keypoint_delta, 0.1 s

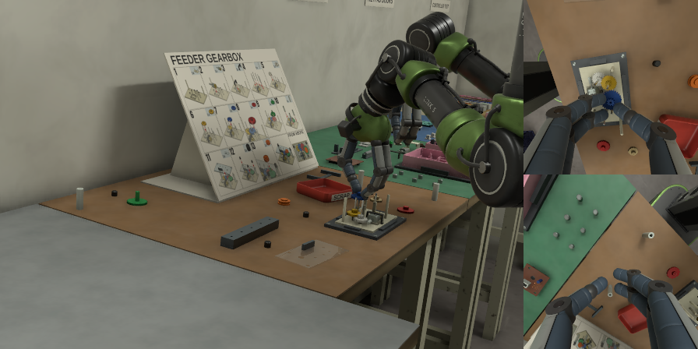R 326 274 1503, 1 100 0, 25 0 -97, 8, tips 0 -13 145, 12 12 147, -12 12 147. L 212 325 1236, 4 100 -3, -71 5 71, 8, tips 0 12 144, 12 -15 147, -12 -10 145. Base. Camera 391, 2 25 97, 100 -9 0

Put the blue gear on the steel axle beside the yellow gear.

R500500500499500504501500495t500500500i500500500m500500500 L501505500504499495494499505t500497499i500505498m500500500 B500500500
